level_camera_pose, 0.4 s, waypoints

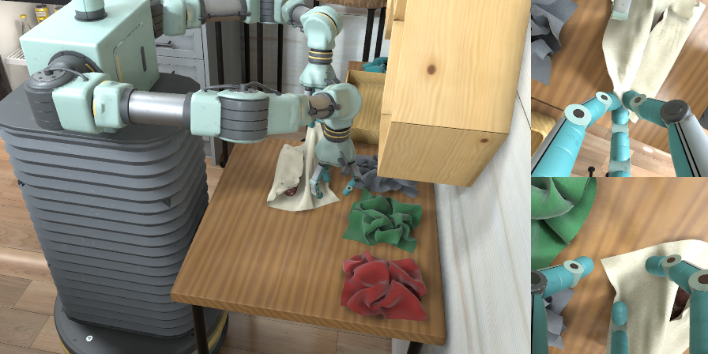R 161 807 993, 0 100 0, -94 0 35, 60, tips 0 -38 147, 33 19 147, -33 19 147. L 128 717 1152, -5 96 -28, -66 -25 -71, 0, tips 0 12 148, 5 -2 149, -5 -2 149. Base. Camera 846, 0 62 79, 100 0 0
R540702498500600500406500535060t500500500i500500500m500500500 L532679538495596472434475429000t500500500i500500500m500500500 B500500500

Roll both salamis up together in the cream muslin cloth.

R540706498500600500406499535060m501500500 L532679538494595469434473430033t500476486i468516474m532517474
